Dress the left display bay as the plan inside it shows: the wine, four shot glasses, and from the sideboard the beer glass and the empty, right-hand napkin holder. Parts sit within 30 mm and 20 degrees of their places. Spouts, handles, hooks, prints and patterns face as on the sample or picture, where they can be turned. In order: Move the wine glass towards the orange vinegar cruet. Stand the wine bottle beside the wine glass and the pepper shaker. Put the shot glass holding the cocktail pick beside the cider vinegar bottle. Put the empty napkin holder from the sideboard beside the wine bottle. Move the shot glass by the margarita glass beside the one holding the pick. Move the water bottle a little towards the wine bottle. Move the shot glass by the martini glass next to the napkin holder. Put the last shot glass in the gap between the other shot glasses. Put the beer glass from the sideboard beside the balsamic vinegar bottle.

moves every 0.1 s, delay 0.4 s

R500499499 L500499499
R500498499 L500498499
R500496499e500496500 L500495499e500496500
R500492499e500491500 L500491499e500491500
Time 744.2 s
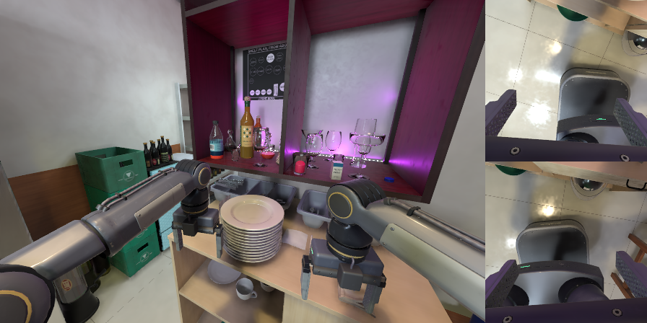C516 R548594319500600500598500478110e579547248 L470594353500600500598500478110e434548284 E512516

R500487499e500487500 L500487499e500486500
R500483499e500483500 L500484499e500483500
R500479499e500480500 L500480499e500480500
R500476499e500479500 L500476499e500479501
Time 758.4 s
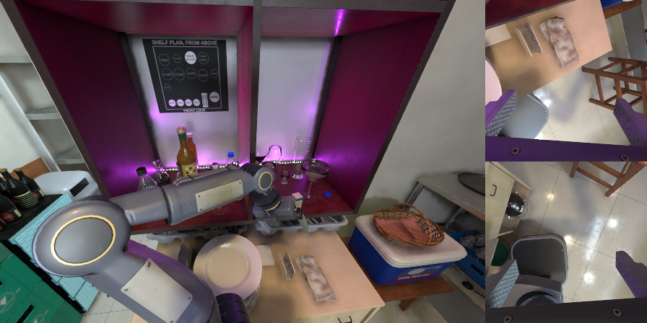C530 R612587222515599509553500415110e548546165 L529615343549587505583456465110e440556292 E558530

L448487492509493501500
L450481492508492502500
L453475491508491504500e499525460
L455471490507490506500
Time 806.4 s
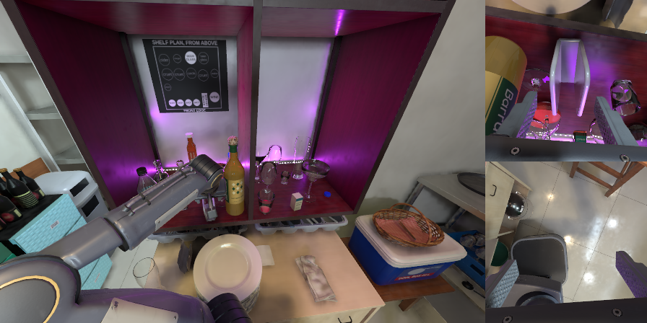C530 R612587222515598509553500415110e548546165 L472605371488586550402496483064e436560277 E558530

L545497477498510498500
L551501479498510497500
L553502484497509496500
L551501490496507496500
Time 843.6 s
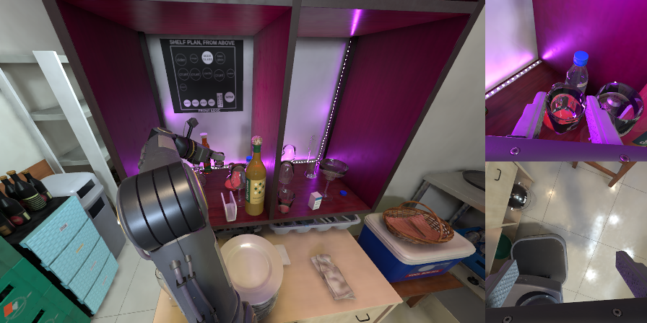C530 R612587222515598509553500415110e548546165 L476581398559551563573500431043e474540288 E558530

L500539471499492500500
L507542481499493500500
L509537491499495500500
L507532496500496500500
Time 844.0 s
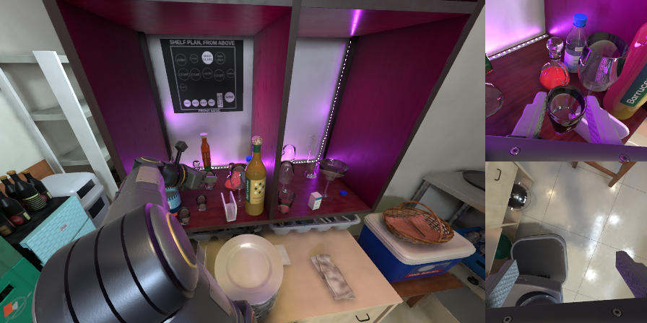C530 R612587223515598509553500415110e548546165 L470593379549551570582501442043e476541269 E558530

L504525499
L502519500
L500510500e499499507
hold
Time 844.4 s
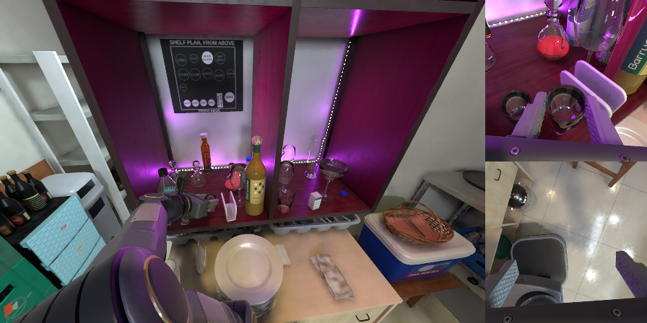C530 R612587223515598509553500415110e548546165 L473610371543551574587500450043e474542265 E558530

hold
hold
hold
hold
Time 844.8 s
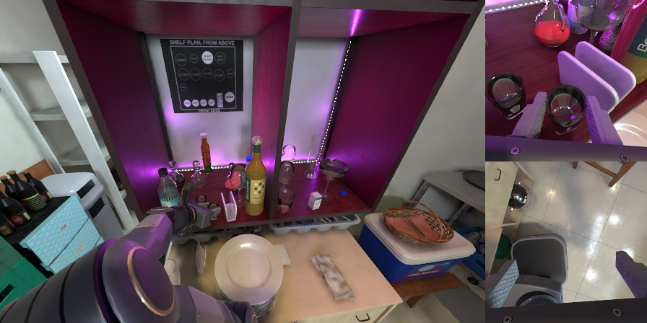C530 R612587222515598509553500415110e548546165 L473617371542551575587500451043e473542267 E558530

L500500501
hold
L500500501
hold
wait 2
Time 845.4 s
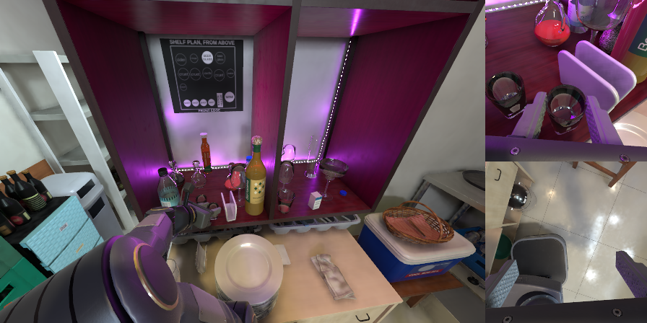C530 R612587223515598509553500415110e548546165 L473617371542551575587500451043e473542268 E558530

L500501500
L500503500
L500505500
L500505499
L500505499
L500506500
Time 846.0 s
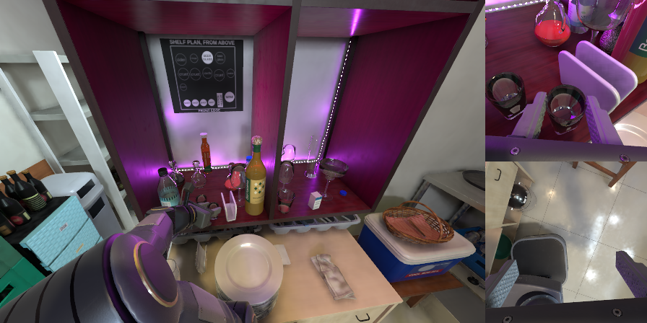C530 R612587223515598509553500415110e548546165 L473618372542551575587501451043e472542268 E558530

L500500500
hold
hold
hold
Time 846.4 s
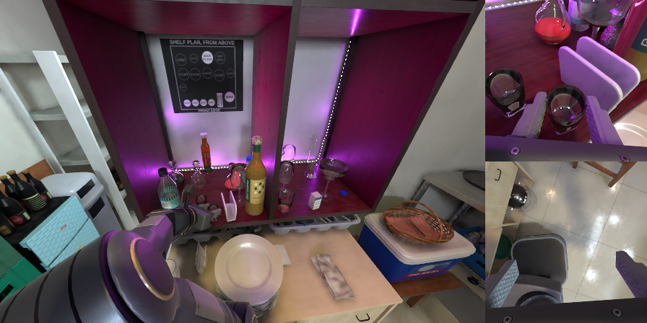C530 R612587223515598509553500415110e548546165 L473619372542550576587500451043e471542270 E558530

hold
hold
L500500500500500500513
hold
hold
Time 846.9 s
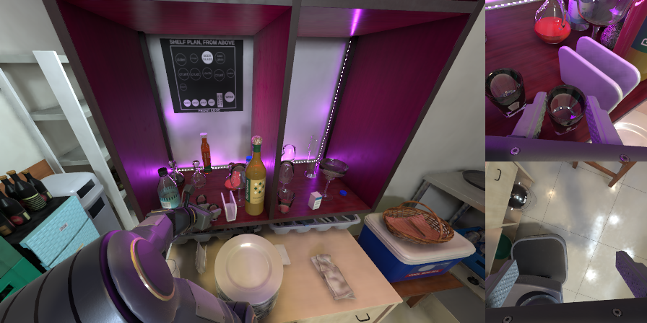C530 R612587223515598509553500415110e548546165 L473619372542551575587500451043e471542269 E558530

hold
hold
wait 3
L497497494
L494495488500500501500
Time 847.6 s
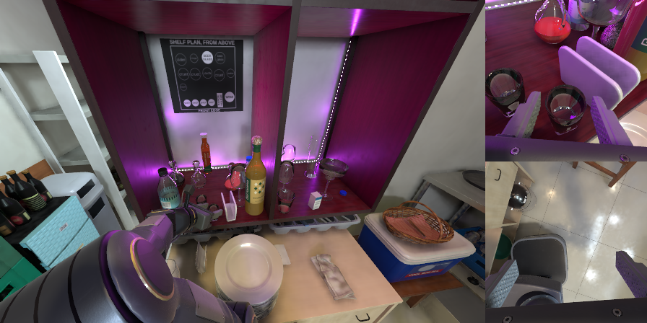C530 R612587223515598509553500415110e548546165 L473619372542551575587500451056e471542269 E558530

L492494485500501501500
L491493483500502501500
L486491478500502502500
L483488472500502504500
L480486470499504506500e518502485
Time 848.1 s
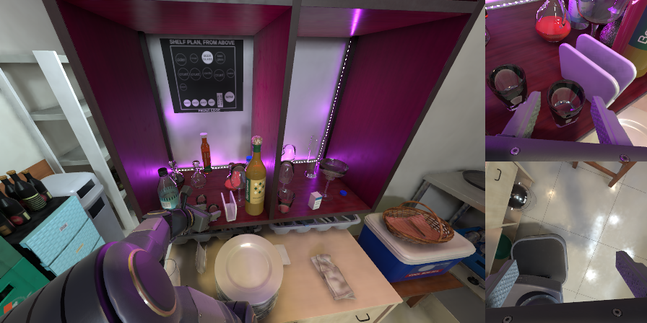C530 R612587223515598509553500415110e548546165 L471617367542552575587501450056e473543265 E558530

L478485472497507508500
L481488483494508509500
L486492497492508510500
L492496511491509511500
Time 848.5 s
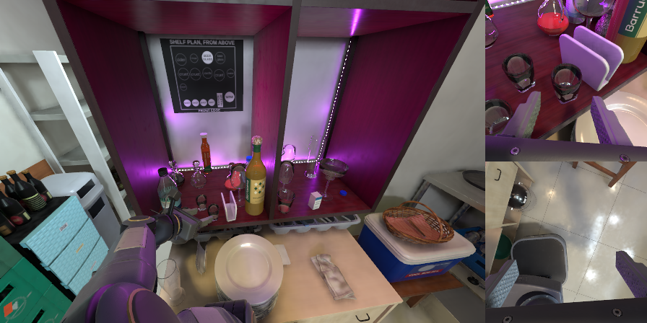C530 R612587223515598509553500415110e548546165 L464612356542554573585506447056e479544257 E558530

L496498520491510512500
L498499524491510513500
L499500524491509513500
L499500523492508513500
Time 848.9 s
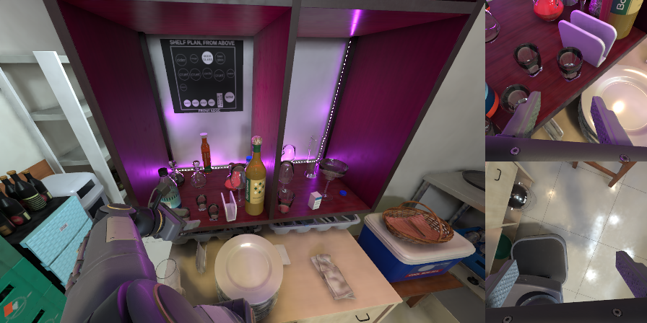C530 R612587223515598509553500415110e548546165 L458608355540569560575513435056e481542262 E558530

L498500521492508513500
L498500519492507514500
L498500517492507514500
L498500514493507511500
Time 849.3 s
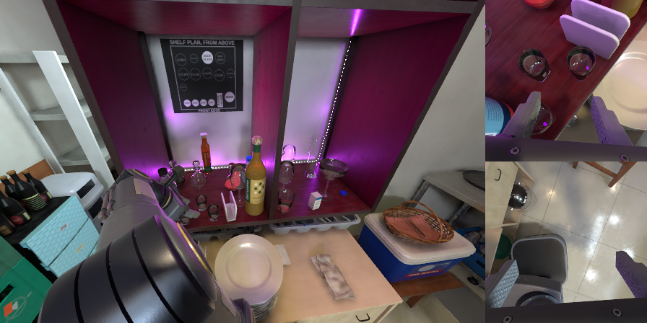C530 R612587222515598509553500415110e548546165 L457608365532583545562517423056e480540274 E558530

L499501510495505508500
L499501505
hold
L500499499500500500500
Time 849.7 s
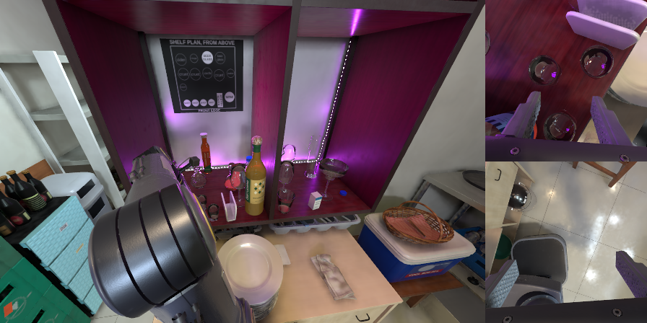C530 R612587222515598509553500415110e548546165 L456608371521592533552518416056e479539284 E558530

hold
L500500500500501501507
L500501502498502503500
L500501505496503505500
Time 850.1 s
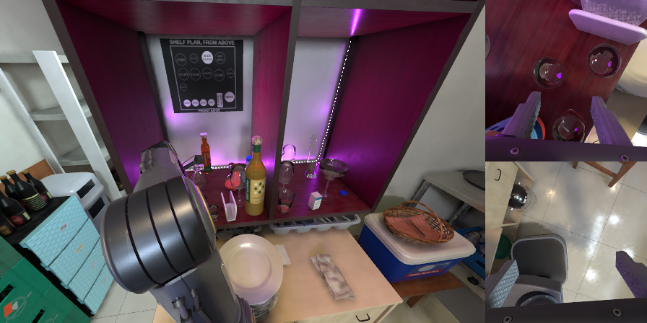C530 R612587222515598509553500415110e548546165 L456609373518593530549518415056e479539285 E558530

L499502509495504508500
L498503512493505512500
L499505513492506513500
L500507512492506513500
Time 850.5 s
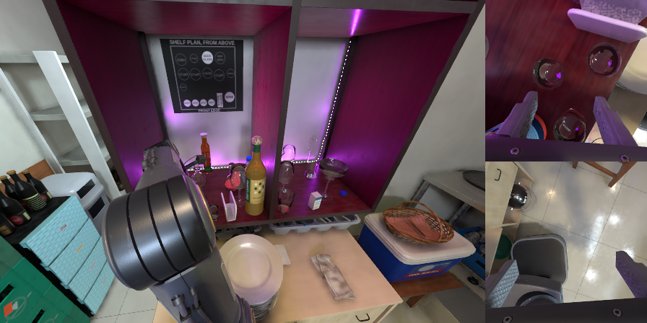C530 R612587223515598509553500415110e548546165 L457609374515595527546518413063e479539287 E558530

L500508510492506512500
L500508509493506511500
L500509506494506509500
L500509504494505507500
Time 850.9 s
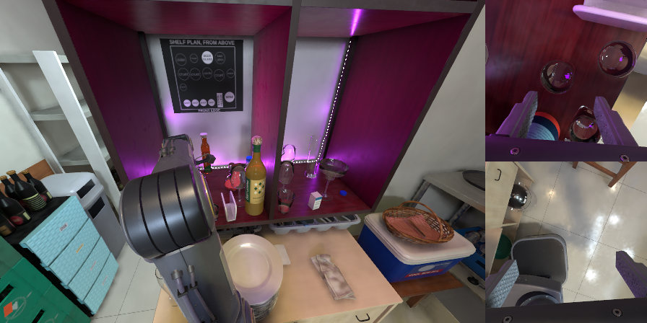C530 R612587222515598509553500415110e548546165 L456611379499599516535515408063e477540296 E558530

L500509503494504506500
L501510503495504505500
L501511501495505505500
L502512500495505504500
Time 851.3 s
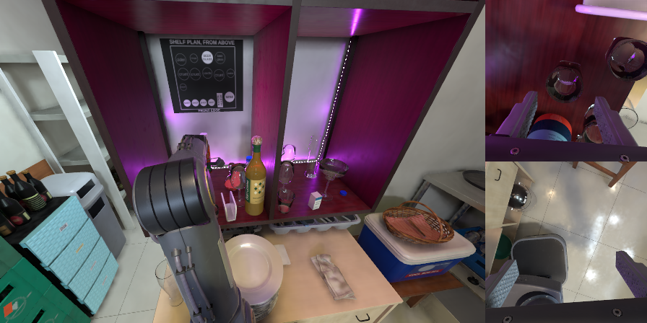C530 R612587222515598509553500415110e548546165 L456615382486599506526510404063e477541303 E558530

L503512499495504503500
L504511498496504502500
L503507498
L501502499499501501500
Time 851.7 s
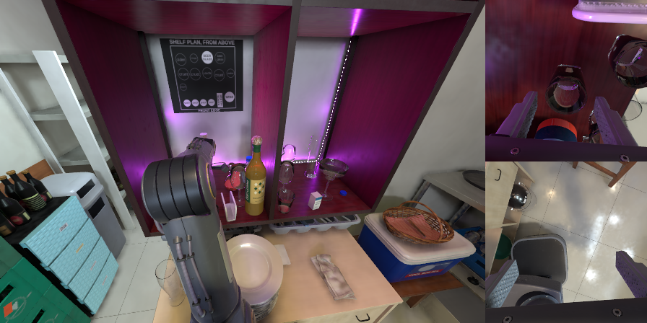C530 R612587222515598509553500415110e548546165 L457620383479598500518504402063e476542308 E558530

hold
hold
L499499499500500499471
hold
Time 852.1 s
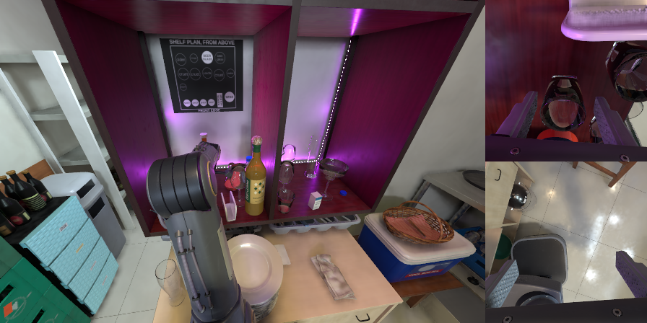C530 R612587222515598509553500415110e548546165 L458623383477597497515500401063e476543310 E558530

hold
hold
hold
hold
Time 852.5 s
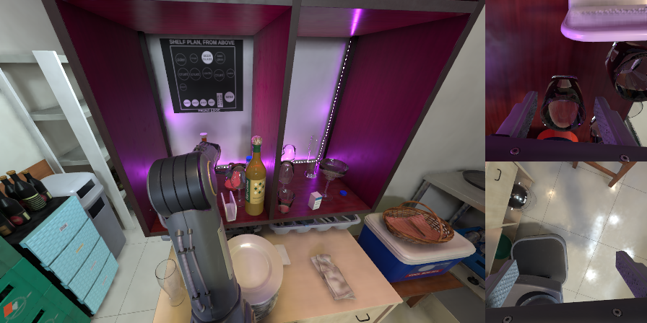C530 R612587222515598509553500415110e548546165 L458623383477597496515499401060e476543310 E558530

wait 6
L500492499500499500500
L500485498
L500483496
L500485493501500500500
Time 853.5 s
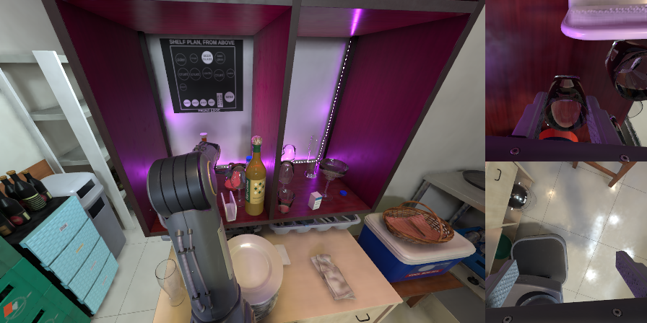C530 R612587222515598509553500415110e548546165 L458623383477597496515500401043e476543310 E558530

L500490484
L500496476
L500499475
L501500478
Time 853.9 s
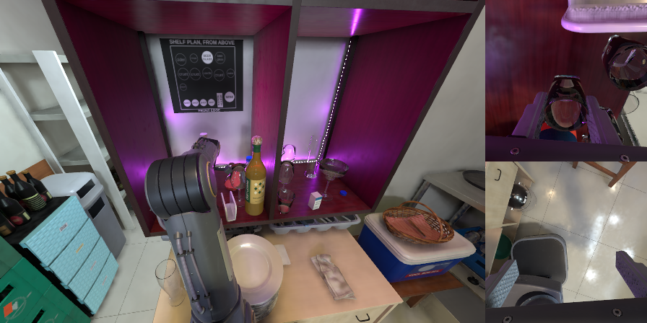C530 R612587222515598509553500415110e548546165 L458618382478597496516500401043e476542307 E558530

L501503483
L501507489
L500510495
L499511498
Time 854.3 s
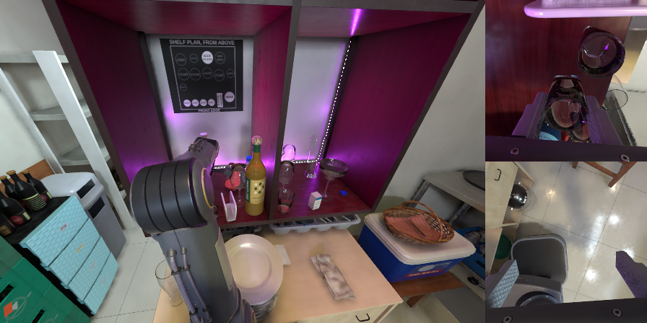C530 R612587222515598509553500415110e548546165 L458616373477597497515501401043e476540298 E558530

L499508499
hold
hold
hold
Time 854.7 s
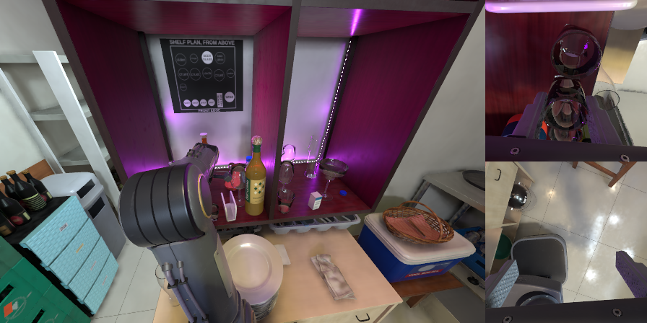C530 R612587222515598509553500415110e548546165 L458621369478597497516500401043e476540296 E558530

L500500499
L500503499
L500505500
L500505500
L500505500
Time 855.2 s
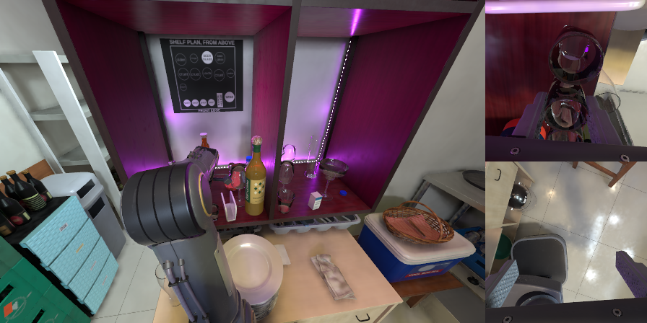C530 R612587222515598509553500415110e548546165 L458622369478597497515500401043e476540297 E558530

L500505499
L500499499
hold
hold
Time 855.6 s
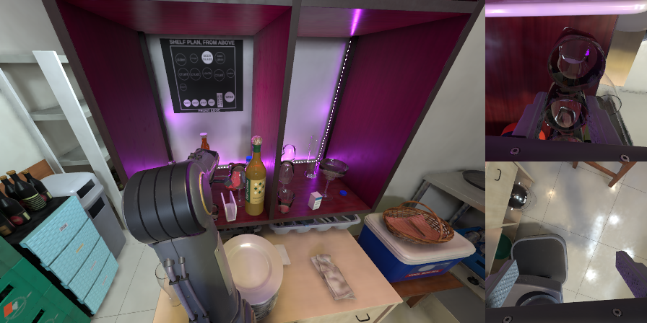C530 R612587222515598509553500415110e548546165 L458623369477597497516500401043e476540298 E558530

hold
hold
hold
L500500500500500500540
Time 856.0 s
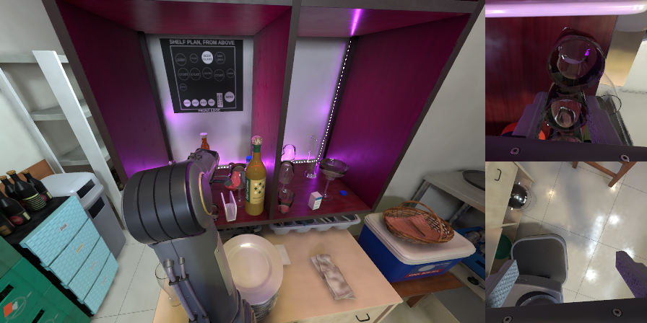C530 R612587222515598509553500415110e548546165 L458623369478597497516500401043e476540297 E558530

L500500500500500500540
L500499499500500500540
L499499499500500500540
L499500499500500500534
L500500500
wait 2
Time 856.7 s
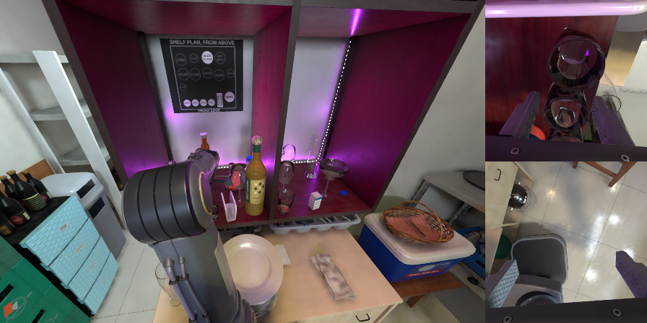C530 R612587222515598509553500415110e548546165 L458623369477597497515500401074e476540297 E558530

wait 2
L497488498501501503500
L495476495503502506500
L495470488504503508500
L496472479503504509500
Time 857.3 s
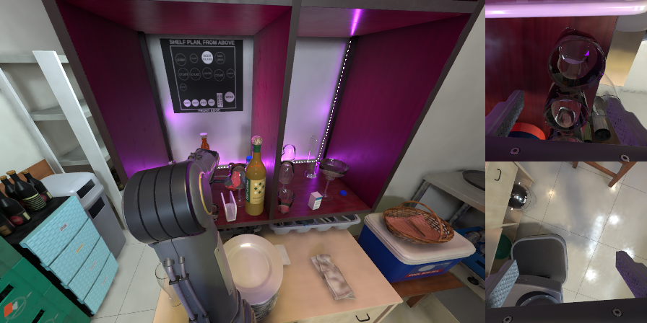C530 R612587222515598509553500415110e548546165 L458623369477597497516500401093e476540298 E558530

L496478468503505509500
L495488459502506509500
L492502455501508508500
L488516456500508506500
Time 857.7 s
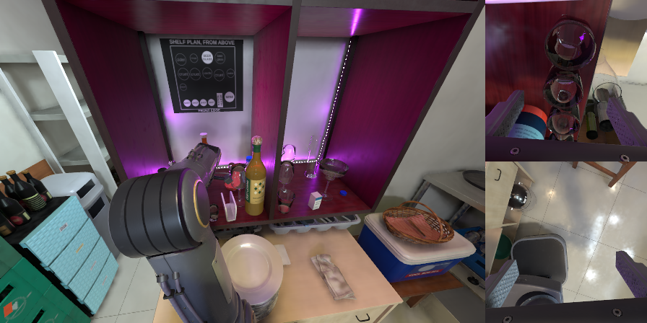C530 R612587222515598509553500415110e548546165 L457614366469595502512506401093e476539287 E558530

L484529462499508504500e505508463
L482537469498508503500
L480544478498507503500
L479548486499506504500
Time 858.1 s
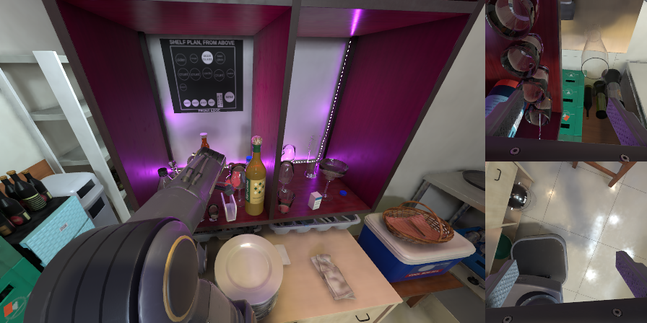C530 R612587223515598509553500415110e548546165 L453613347457590509499509400093e476542265 E558530

L478549495499505504500
L479548500498505504500
L483541503498504503500
L487530504499503503500
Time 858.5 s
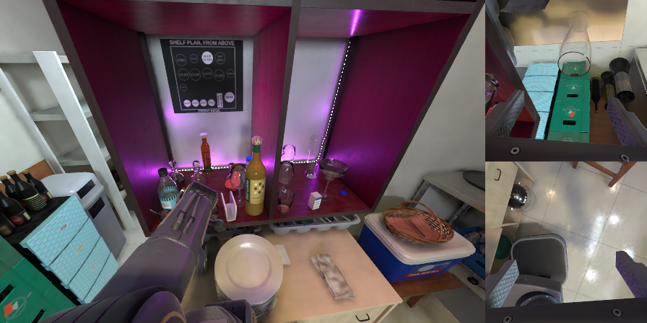C530 R612587223515598509553500415110e548546165 L444631336453588512488507401093e478543261 E558530

L493516502
hold
L500500500
hold
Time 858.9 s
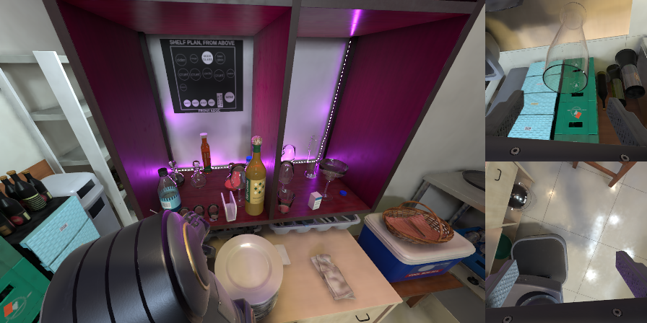C530 R612587222515598509553500415110e548546165 L437649337450586513481504402093e479539280 E558530

hold
hold
hold
L496508501499500500500
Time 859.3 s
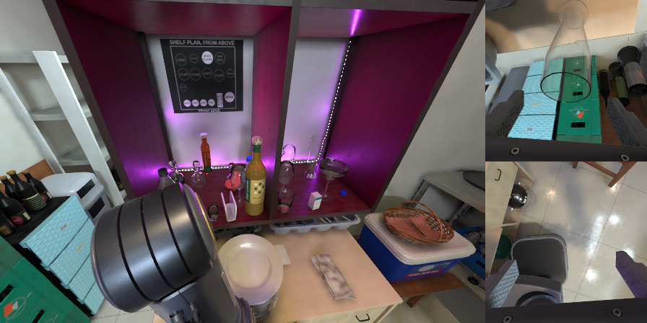C530 R612587223515598509553500415110e548546165 L436650337449585513481504402093e479539283 E558530

L493516502
L492520503499500501500
L493518502499500502500
L494517501
L495514501499500501500
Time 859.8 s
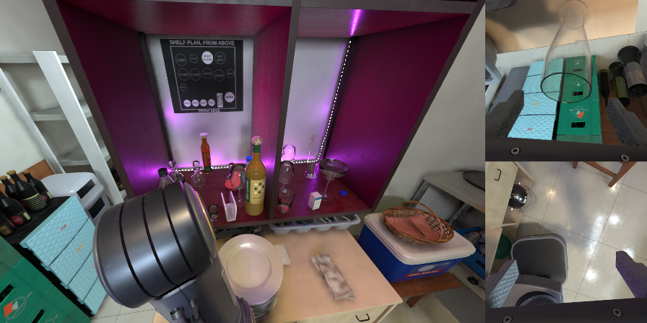C530 R612587223515598509553500415110e548546165 L435652338449585513481503402093e479539289 E558530

L495511501499500502500
L495510501500499503500
L495510501500499502500
L495509501500500502500
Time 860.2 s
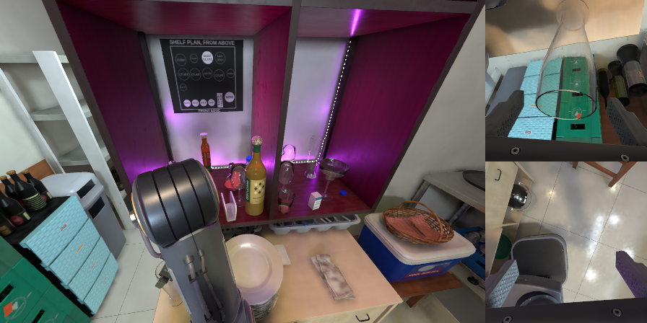C530 R612587222515598509553500415110e548546165 L432661338448585511481501402093e478541302 E558530

L496508501500500502500
L497507500500500503500
L497507499500500503500
L498507499500500502500
